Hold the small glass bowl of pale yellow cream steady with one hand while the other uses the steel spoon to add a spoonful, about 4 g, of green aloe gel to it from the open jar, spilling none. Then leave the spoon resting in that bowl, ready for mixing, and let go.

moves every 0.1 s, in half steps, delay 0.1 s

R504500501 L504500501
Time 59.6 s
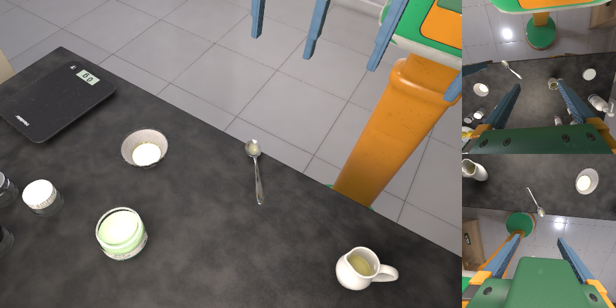C554 R521582362500600501416500555080e514519412 L554567325500600501584500445080e599515304

R504502501 L504502501
R502510500e500512500 L502512500e498512502
R502522500e500526500 L502524500e498526502
R502534500e500538500 L504534501e500538502
R504544501e498544500 L504544501e500544500
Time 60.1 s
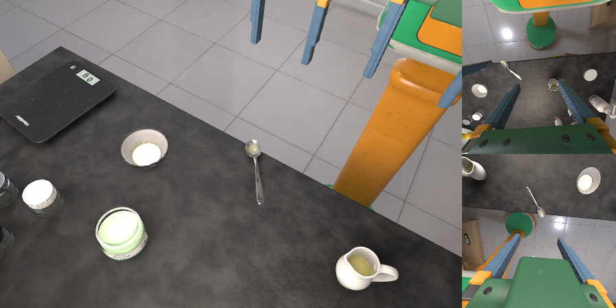C554 R521585362500600501416500555080e514521411 L554571325500600501584500445080e599518304

R504554501e496548499 L504552501e498548498
R502552500e496546499 L502552500e498546498
R502544500e498544500 L502544500e498542500
R504540501e500542500 L504540501e500542500
R504542501e500542500 L504542501e500544500
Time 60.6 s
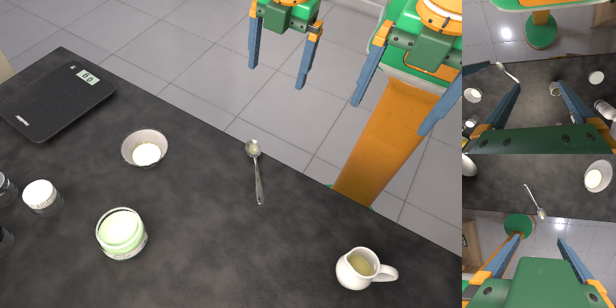C554 R521598362500600501416500555080e514533411 L554583325500600501584500446080e599529303

R502542500e500542500 L504544501e498544500
R502538500e500542500 L502540500e498542502
R502538500e500542500 L502540500e500542502
R504542501e500544500 L504540503e500542502
R504546501e498546500 L504544501e500544500
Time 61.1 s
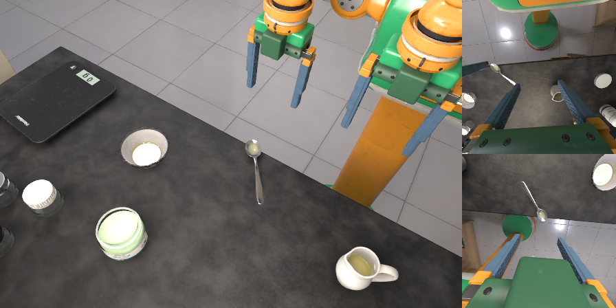C554 R521609362500600501416500555080e514544411 L554595325500600501584500445080e599541303

R502542500e500544500 L502544500e498544500
R502540500e500542500 L502542500e498544500
R502540500e500542500 L504540501e500542500
R504542501e500544500 L504542501e500542500
R504540501e500544500 L502542500e500542502
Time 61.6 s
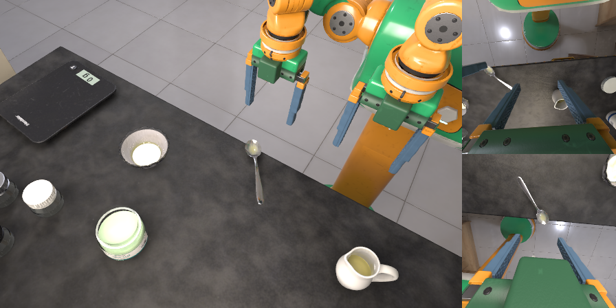C554 R521621362500600501416500555080e514556411 L554606325500600501584500446080e599552303

R502534500e502540500 L502534500e499540504
R502524500e504534501 L502524500e499534504
R502514500 L502514500e500520502
L504504501
hold
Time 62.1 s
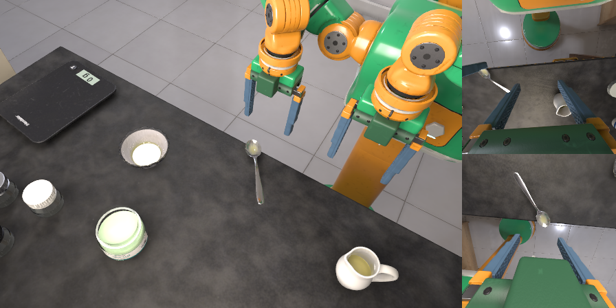C554 R521628362500600501416500555080e514565412 L554613325500600501584500445080e599561304

hold
hold
R492490490497502504500
R477478480493504507500
R458470462488508512500
R441470445485510516500
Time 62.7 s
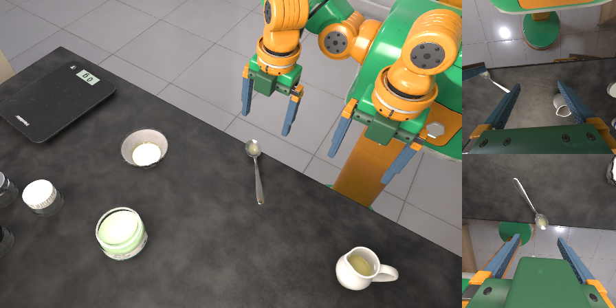C554 R518625360498600499417499556080e515564411 L554613325500600501584500445080e599561304

R428478434482512519500
R423488431478514522500
R421494431475514524500
R421496431477514524500
R423496431478512522500
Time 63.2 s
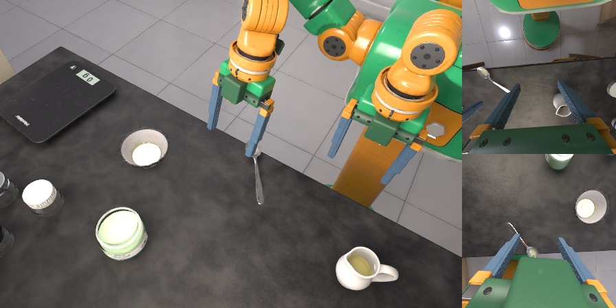C554 R500621343482597484424497565080e514560403 L554613325500600501584500445080e599561304

R421496429478512522500
R423496431475514524500
R423496433475514524500
R425494434478512522500e488510455
R426494436478512522500e481522456
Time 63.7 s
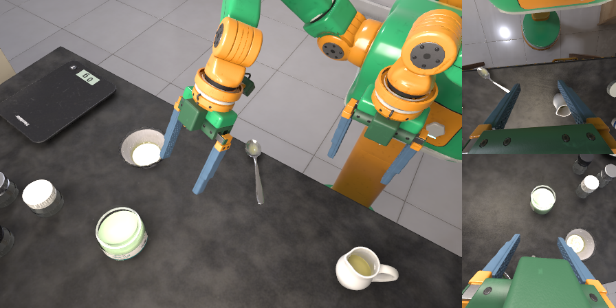C554 R479621324461587470434497575080e512558391 L554613325500600501584500445080e599561304

R430492439478512522500e481526458
R437490444480510521500e485526461
R451490457485508516500e487524469
R468492474488506510500
R486494487493502507500
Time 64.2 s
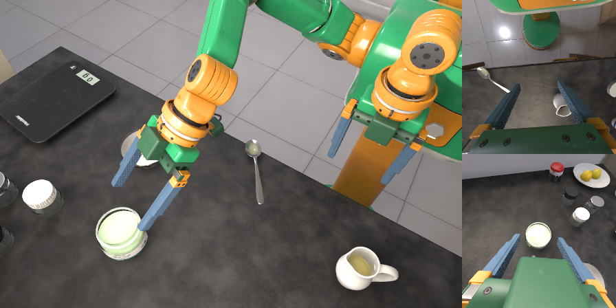C554 R461619309445575462442499582080e508564380 L554613324500600501584500445080e599561304

hold
hold
hold
hold
hold
hold
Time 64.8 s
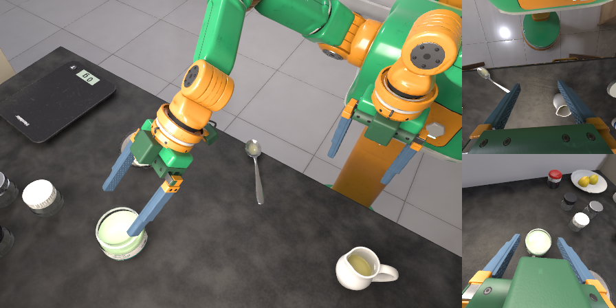C554 R459619307443572460443500582080e507565379 L554613325500600501584500446080e599561304

R504498503
hold
R504498501
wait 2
R500506500
R496516497
R489526492
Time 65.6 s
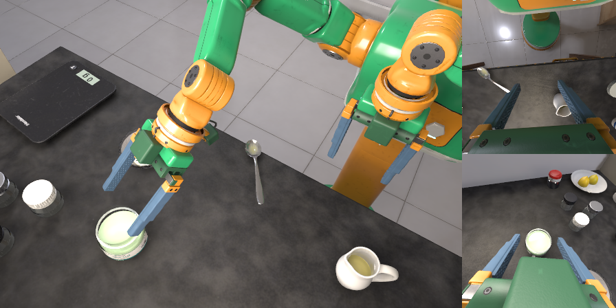C554 R459619307443572460443500582080e507565379 L554613325500600501584500445080e599561304

R488534490
R491532492
R495526495
R496518497
R500512500
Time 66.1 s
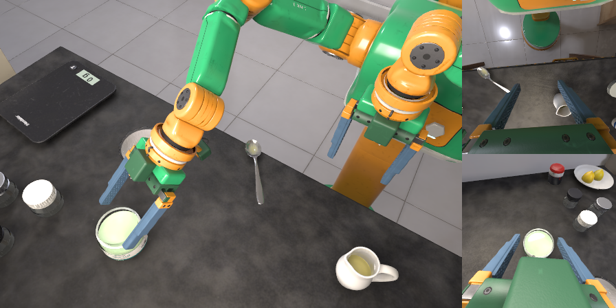C554 R456627305443572460443500582080e506569375 L554613325500600501584500445080e599561304

R502504500
hold
hold
hold
R502500500500500500472
hold
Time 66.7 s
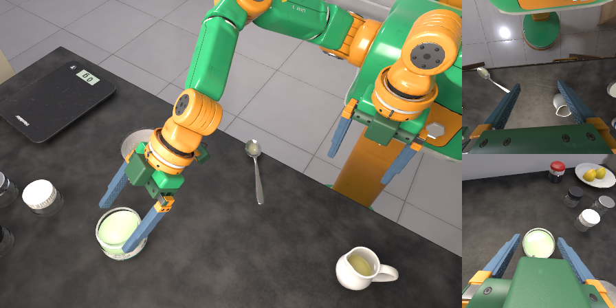C554 R455629305443572460443500582080e506569375 L554613325500600501584500446080e599561304

hold
R504498503
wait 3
R504498501
hold
R508492503
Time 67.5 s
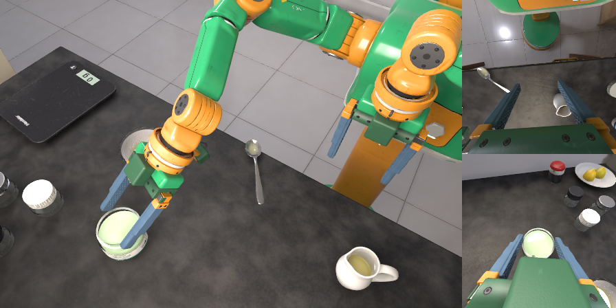C554 R455629305443572460443500582067e506569375 L554613325500600501584500445080e599561304

R515486507
R536486517
R559490525
R573494533
R579498536e504488533
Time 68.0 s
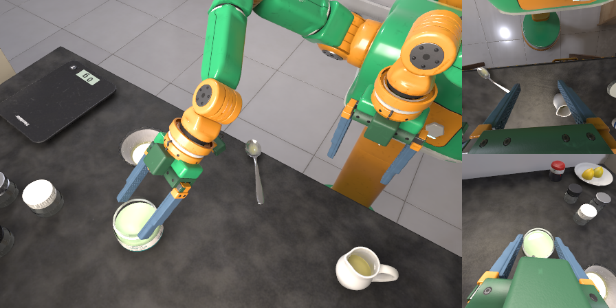C554 R464626309442571460443500582067e507566379 L554613325500600501584500445080e599561304

R579500536
R575502534
R564506528 L502500500
R547510521
R528512511
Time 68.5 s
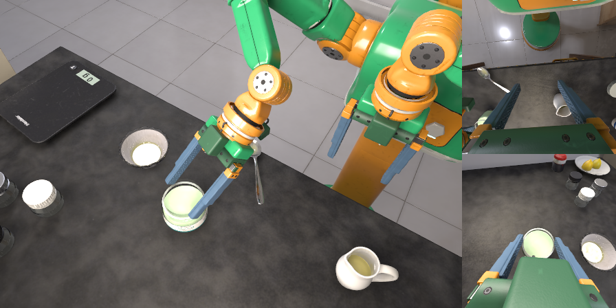C554 R482627318442571460443500582067e508563387 L554613325500600501584500446080e599561304

R513508504
R506504503
hold
hold
hold
R502498500500500500513
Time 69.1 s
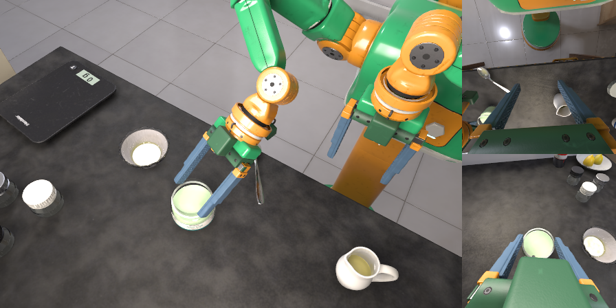C554 R484629319443572461443500582067e508563387 L554613325500600501584500445080e599561304

hold
hold
hold
hold
hold
R504490501 L502500502504496503460
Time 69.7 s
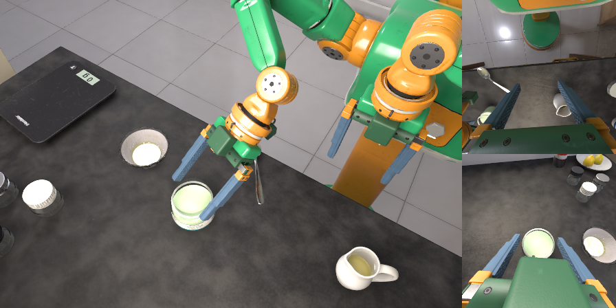C554 R484629319443572461443500582080e508563387 L554613325500600501584500446080e599561304

R508478503498502500500 L502500502509490506460
R511470508497510495500 L500500502517482509461
R516470513496520491500 L497502504523478510500
R516480515496528489500 L497502506524476512500
R516492515494532489500e502496486 L497500506526474513500
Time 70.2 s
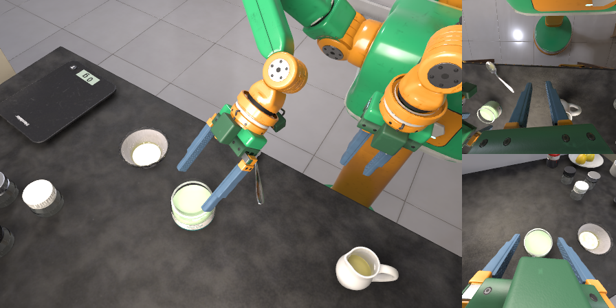C554 R486623321442574464451504587080e510560388 L553613325493599514590512458028e603563300

R517498517494534487500e494506487 L495498503526474513500
R517500517495534485500 L495500503524474512500
R517500517492532486500 L495500503524474512500
R519500518492532486500e500500490 L495498503526474513500
R519500518494532487500e494508489 L495496503526474513500
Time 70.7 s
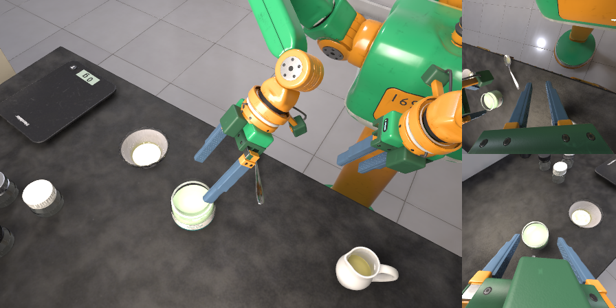C554 R490622325443579477481514597080e511559385 L551613326475591532594530486028e612568291

R517500517494532487500 L496498501524474512500
R517500517494534487500 L496498501524474512500
R520500516494534487500 L496498501524476512500
R520502516493532484500 L496498501526476513500
R520502516493532484500 L494496501526474513500
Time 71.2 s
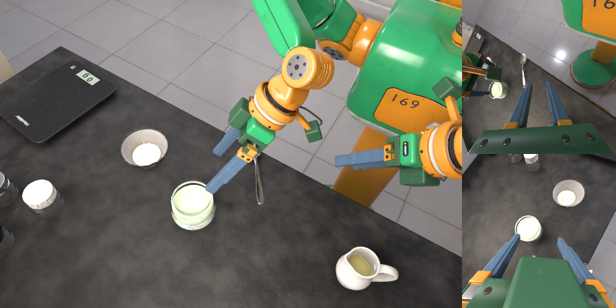C554 R495622329448585490514520597080e511559383 L549613326456578544590541517028e622574286

R519502518494534487500 L494496499526474511500
R519502518494532487500 L494496497525474511500
R520504516492532486500 L492496497524474512500
R520504516494532487500 L492494497524474512500
R520504516494534487500 L491492494526476513500
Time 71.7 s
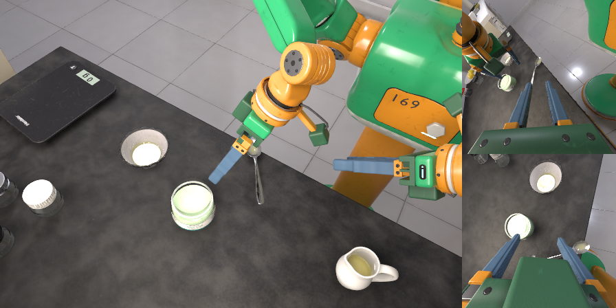C554 R500623333458591498545523587080e512558383 L547612325437562547577543548028e632580283

R520506516494534487500 L492492490526476513500
R520508516492532486500 L490492488524474512500
R520506516493532484500 L488492488524474512500e522502504
R522506516495532485500 L488490488524474512500
R522508516494534487500e491510506 L487490483524474512500
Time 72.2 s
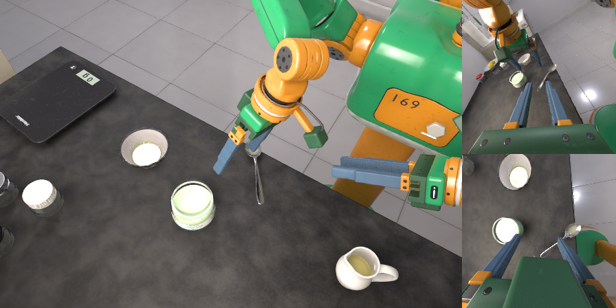C554 R505625337471596503571519567080e511559384 L544610322420543542557537573028e640584283

R520508514494532487500 L487488479524474512500e509484506
R518508513494530487500 L489490484523478510500e508506499
R518508513494530487500 L488488488525480511500e505552493
R520508514494530487500 L485484481524478512500
R520508514494532487500 L483482472524474512500
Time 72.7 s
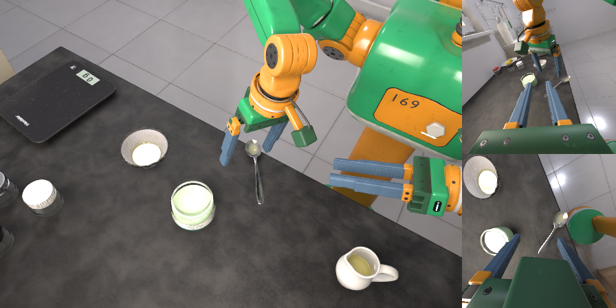C554 R510627341484599504590513542080e510561388 L540607317408525530536524590028e642586283

R520506514492534486500 L483482471526472513500
R520506512492532486500 L483482472526472513500
R520508512494530487500e499504518 L485482471524474514500
R516506511496526489500 L488486476520478512500
R513504508497518491500 L493490482515484509500
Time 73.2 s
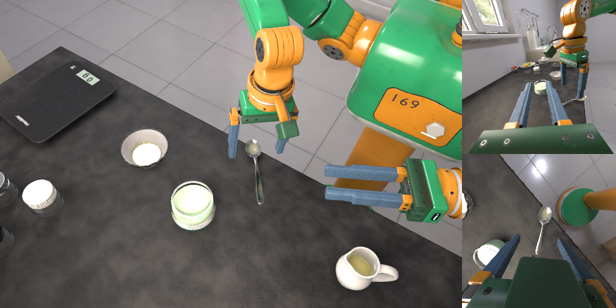C554 R514629344497600501599503514080e508563393 L535603309401510511512505599028e640607284

R509502506499510496500 L497494491509490506500e490532510
L501498496e497518506
hold
hold
hold
hold
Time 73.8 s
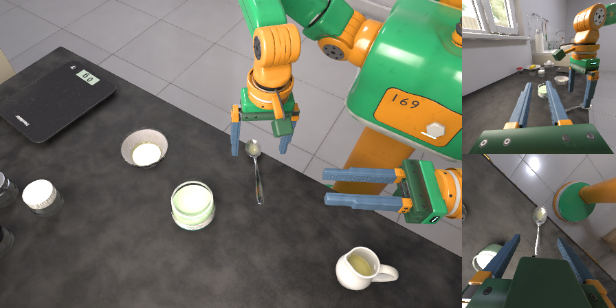C554 R516629345500600500600500507080e508564395 L534603307400507506506500600028e639613286

hold
L504500503
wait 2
R502508500500500500460
R502518502500500500460
R504532503500498500460
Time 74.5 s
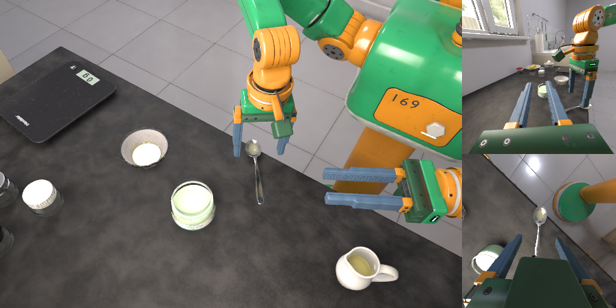C554 R516631345500600500600500507061e508564395 L534603307400507506506500600028e639613286

R504540503500498500478
R504540503
R504534503
R502524500 L502498502
R502518500
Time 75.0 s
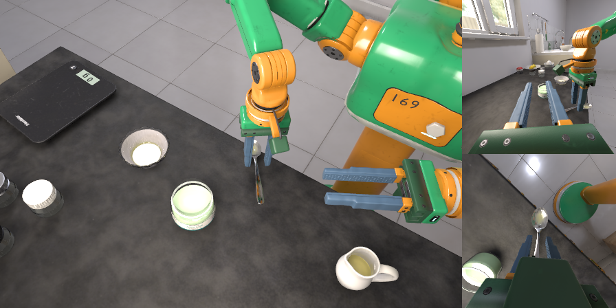C554 R516640345500600501600500508028e506567393 L534603307400507506506500600028e639613286

R502512502
R502508500
R502504500
hold
hold
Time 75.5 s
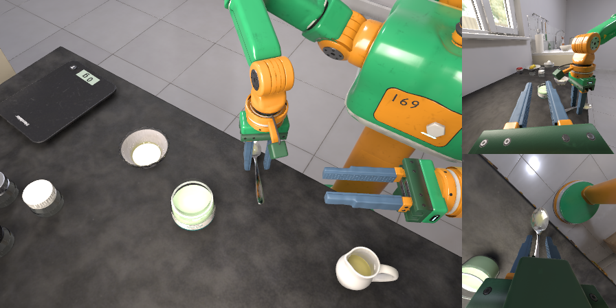C554 R516643345500600500600500508028e506568393 L534602307400507506506500600028e639613286

R502498500500500500472
hold
hold
hold
R502500502
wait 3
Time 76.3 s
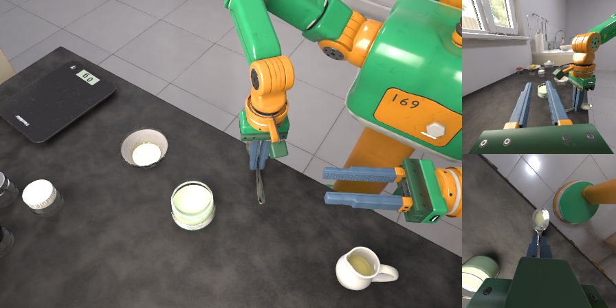C554 R516643345500600500600500508005e506568393 L534602307400507506506500600028e639613286

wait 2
R502488500
R502474500500498500500
R498452498498492500500
R493432495496484497500
R489426492496474497500
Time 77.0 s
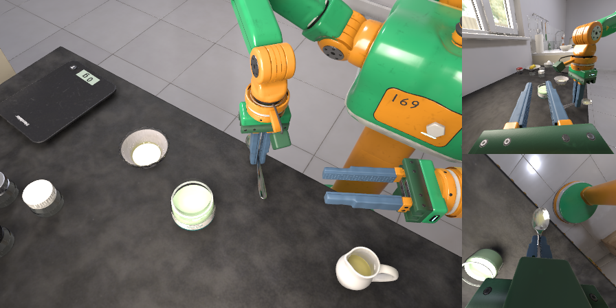C554 R515635345500600499599500512005e507566394 L534602307400507506506500600028e639613286

R488432490496466497500
R486446487495464495500
R484458485495462495500
R484472487494462497500
R484480487492462497500 L502500502
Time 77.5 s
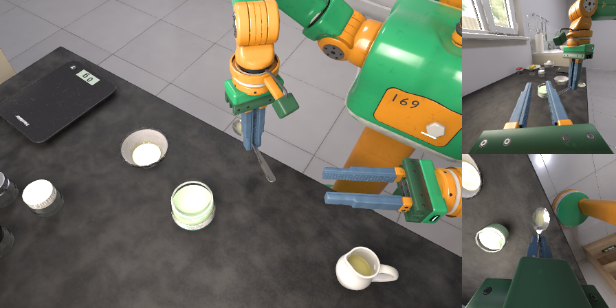C554 R511620341506600495591496542005e508564395 L534602307400507506506500600028e639613286

R484486487493462495500 L501500508498502500500
R484492487493464495500 L496498513498504498500e488504500
R486496487492464497500 L491498525499506496500e478506498
R486498489492464497500 L488498534501510496500e472502497
R486496489494462497500 L487498538499512496500
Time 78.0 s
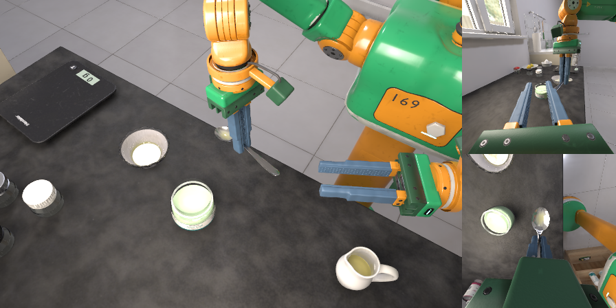C554 R507617338514599492571496571005e507566393 L533602311401509509509500600028e636614286

R486492489494462497500 L487498538499512496500
R486488487492464497500 L487498538499510496500
R486486487493464495500 L487498538499510496500
R486482489492464497500 L487498536499512496500
R488480490492464497500 L488498534499512496500
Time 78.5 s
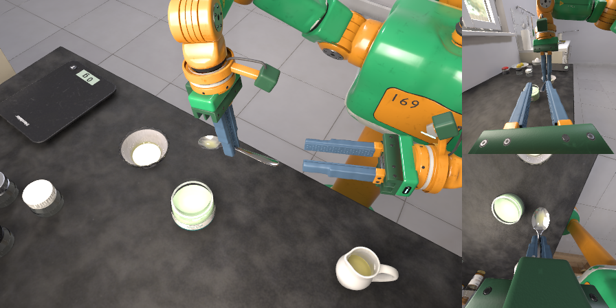C554 R502615334522597493542497591005e506566387 L528602321403513519519500598028e627613285

R491482492496472497500 L493498529499508496500
R495488495498482500500 L496498520500506498500
L500498510
R502498500
hold
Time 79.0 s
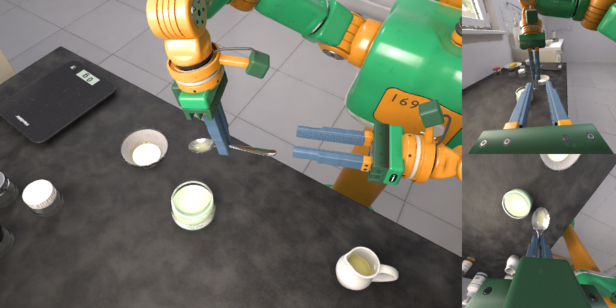C554 R500611333525597494525500597005e507566381 L526601326404516524525500597028e621611285

hold
hold
R504498501
hold
L504498499
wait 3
L496506499
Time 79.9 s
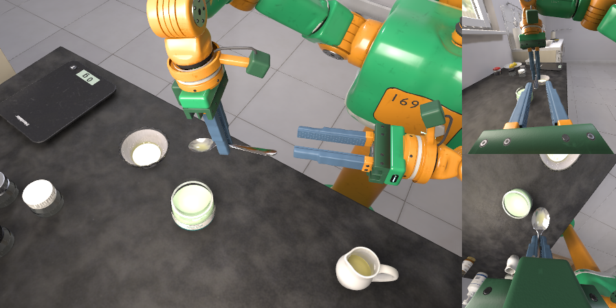C554 R500611333525597494525500597005e507566381 L526601326404515524525500597028e622611285

L488512498
L478522496
L472526497498500498500
L472522499
L473516503
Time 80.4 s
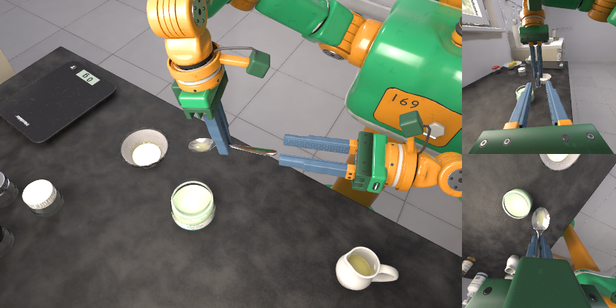C554 R500611333525597494525500597005e507566381 L520606325404517525525500597028e619613286

L479510506
L482506507
L487504504e485498503
L491504503e489496502
L498502502e496498501
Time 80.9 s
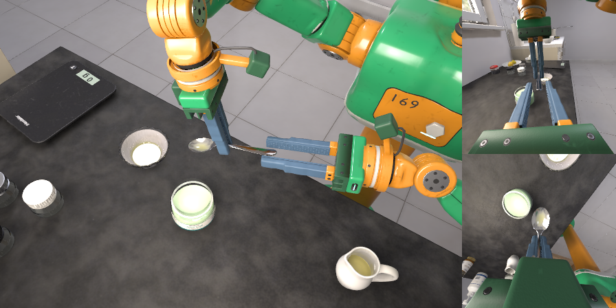C554 R500611333525597494525500597005e507566381 L514609326405517525525500597028e614614288

Le498500502
hold
hold
L502498500500500500472
hold
L502500500
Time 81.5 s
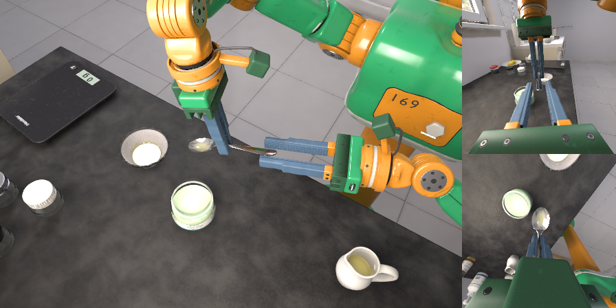C554 R500611333525597494525500597005e507566382 L514609326405517524525500597016e613614288

hold
hold
hold
R504500501500498500523
hold
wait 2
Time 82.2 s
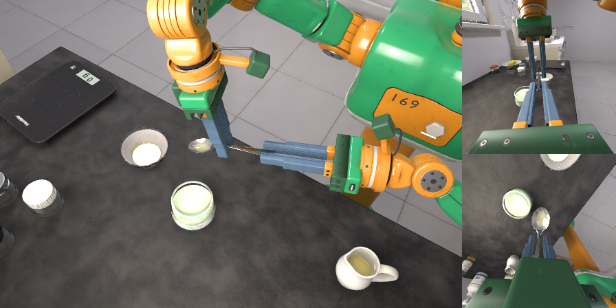C554 R500611333525597494525500597026e507566381 L514609326405517524525500597012e613614288

hold
hold
R500488502
R493476507
R471474523495498507500
R450480540489494516500
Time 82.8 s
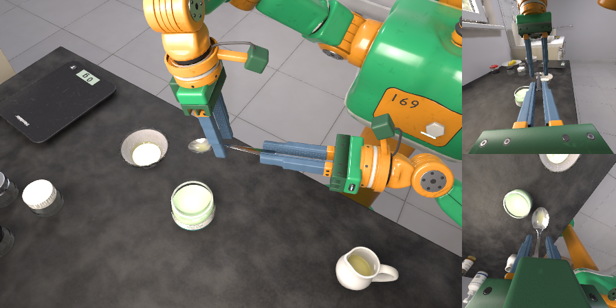C554 R499609333525597494525500597028e507565381 L514609326405517524525500597012e613614288

R433498557486492522500e488520557 L507498493499498496500
R425516566485490526500 L511496482497496491500
R425528566485490528500 L516494466495494483500
R430534563487490528500 L522492455494492477500
R436538560487492526500 L527490450495492473500
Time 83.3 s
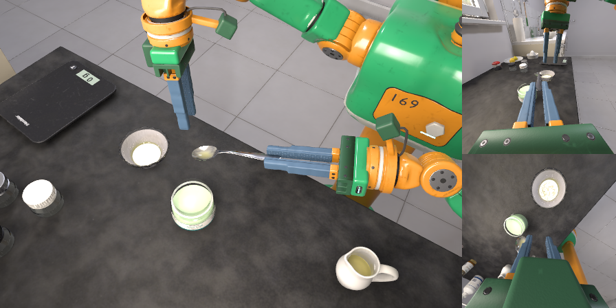C554 R482610347508598481516517597028e505571397 L516608322405524522523500597012e615608286

R439542556488492524500 L527490450494492475500
R442544553490492523500 L519492461495492481500
R444544549490492521500 L513494474496494487500
R457534537493494517500 L508496487e500478500
R473522528496498513500 L505500495498500498500
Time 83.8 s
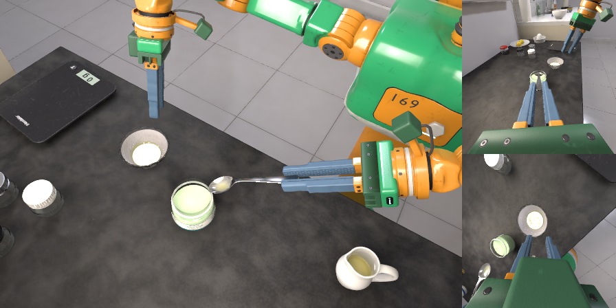C554 R465621361491594468504532595028e505587410 L521606311411543515516500599012e618595283

R487510514
L504500501500500500500
hold
hold
R502506500
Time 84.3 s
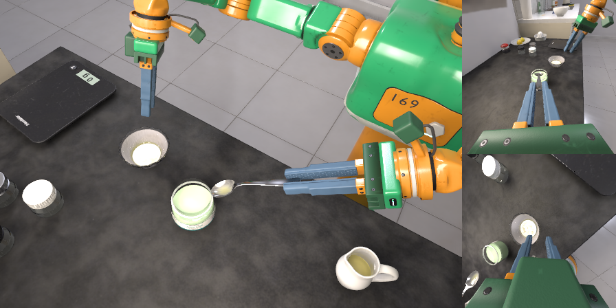C554 R461624365486593466501534594028e506591412 L522606311411544514516500599012e619594283

R498514498
R495526493
R494534491
R496534491
R497530491
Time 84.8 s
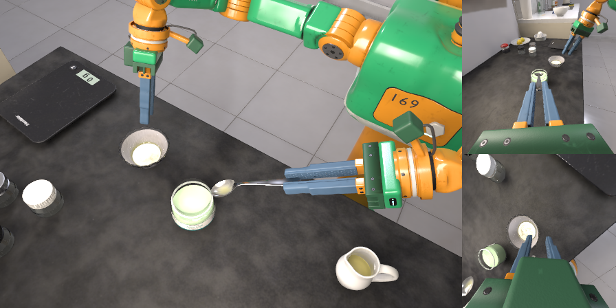C554 R459629363486593467501534594028e506592412 L521606311411544515516500599012e619594283

R499526492
R501520494
R503514496
R503508496
R502504498
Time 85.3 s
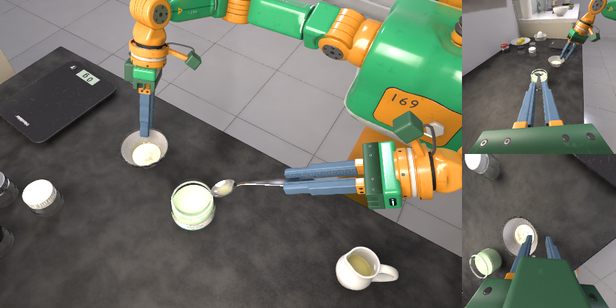C554 R459636361486593467501534594028e506593412 L521606311411544515516500599012e619594283

hold
hold
hold
R504498501500498500496
hold
R504498501500500500496
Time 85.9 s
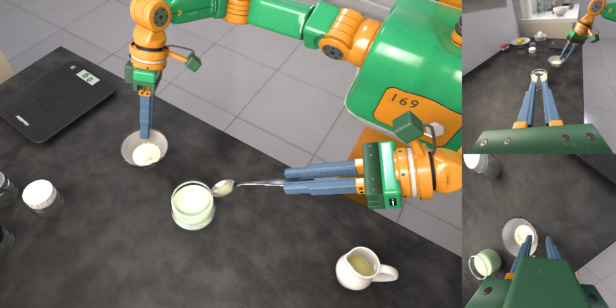C554 R459636361486593466501534594024e506593412 L521606311411544515516500599012e619594283

hold
R502500500500500502496
hold
R504498501500500500496
hold
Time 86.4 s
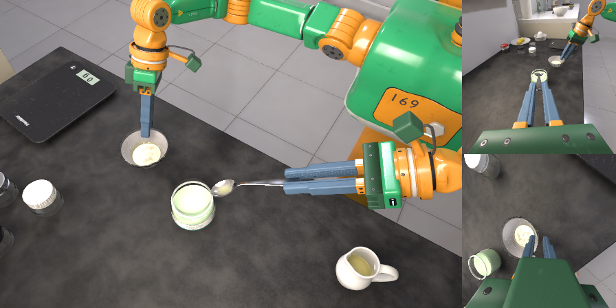C554 R459637361486593466500534594016e506593412 L521606311411544515516500599012e619594283

R504498501500500500497
hold
R502500502500500500497
hold
R502500502500500500497
